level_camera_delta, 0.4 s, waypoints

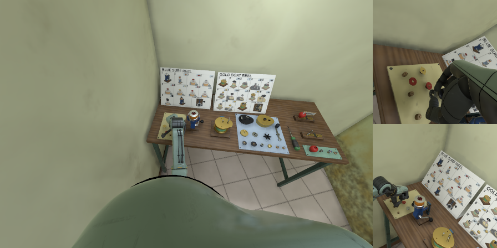R -83 824 576, 17 98 13, -45 -4 89, 9, tips 22 36 129, 24 74 131, 8 54 76, -13 51 68. Camera 884, 0 80 60, 100 0 0

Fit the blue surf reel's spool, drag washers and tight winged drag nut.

R524444506499533500491t500503498i501496498r500500500
